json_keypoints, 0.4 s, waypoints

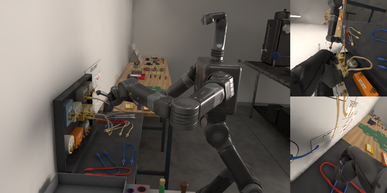R 627 -305 860, 25 6 -97, 23 -97 0, 13, tips 17 27 107, 17 67 108, 6 44 74, -10 40 66, -21 39 60. L 524 149 1076, 70 -13 -70, 18 98 0, 9, tips 18 -29 106, 18 -64 108, 7 -43 74, -10 -40 66, -22 -39 60. Base. Camera 326 1339 1513, 2 -96 -29, -100 -3 4
{"right": {"points": [597.3, -311.6, 975.8, 623.3, -288.7, 859.7, 631.0, -320.9, 859.8], "thumb": [16.8, 27.1, 106.6], "index": [17.5, 66.6, 107.6], "middle": [6.2, 43.6, 73.9], "ring": [-10.2, 40.1, 65.9], "little": [-21.2, 39.2, 59.8]}, "left": {"points": [439.8, 164.7, 1159.6, 526.8, 163.1, 1075.8, 521.5, 134.3, 1075.8], "thumb": [17.6, -29.4, 106.0], "index": [17.8, -64.1, 107.9], "middle": [6.5, -43.3, 73.8], "ring": [-9.7, -40.4, 66.0], "little": [-21.6, -39.2, 59.9]}, "base": [0.0, 0.0, 0.000]}

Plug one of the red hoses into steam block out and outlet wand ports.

{"right": {"points": [603.6, -310.6, 931.2, 631.0, -288.8, 815.2, 637.1, -321.3, 815.3], "thumb": [17.3, 26.4, 106.4], "index": [17.6, 66.8, 107.5], "middle": [6.2, 43.2, 73.6], "ring": [-10.3, 40.4, 65.6], "little": [-20.9, 39.2, 59.9]}, "left": {"points": [440.2, 165.0, 1159.3, 527.2, 163.3, 1075.4, 521.8, 134.6, 1075.5], "thumb": [17.7, -29.2, 106.1], "index": [17.8, -64.2, 107.9], "middle": [6.5, -43.3, 73.7], "ring": [-9.7, -40.4, 66.1], "little": [-21.4, -39.2, 59.9]}, "base": [0.1, 0.0, 0.000]}
